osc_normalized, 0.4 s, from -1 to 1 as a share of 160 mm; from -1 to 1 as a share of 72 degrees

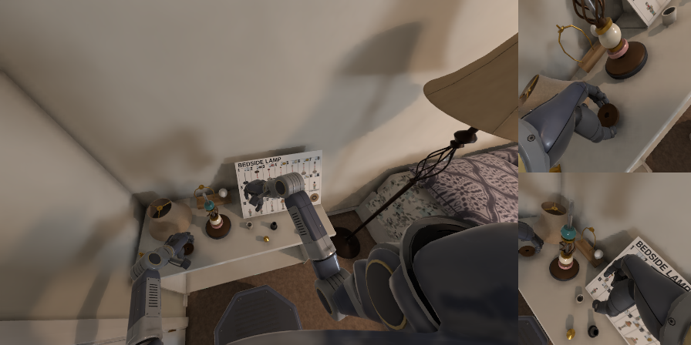R 451 -69 223, -9 19 -98, 91 42 0, 35, tips 15 12 124, 14 81 126, 7 44 74, -10 40 66, -21 39 60. L 401 239 28, 0 0 -100, -94 35 0, 47, tips 15 -15 125, 24 -77 125, 6 -77 126, -10 -40 65, -21 -39 59. Base. Camera 107 -17 832, 62 -15 -77, -23 -97 0

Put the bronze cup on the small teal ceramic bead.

[0.000, 0.000, 0.000, 0.000, 0.000, 0.000, 0.27, 0.000, 0.000, 0.000, 0.000, 0.000, 0.000, 0.000, 0.000, 0.000, 0.000, 0.000, 0.000, 0.000, 0.000, 0.000, -0.002, 0.003, 0.051, 0.000, 0.000, 0.000, 0.35, 0.002, -0.025, -0.001, -0.005, 0.022, -0.006, 0.001, 0.023, -0.002, 0.000, 0.000, -0.015, 0.004, 0.000, -0.015, 0.000, 0.000, 0.000]
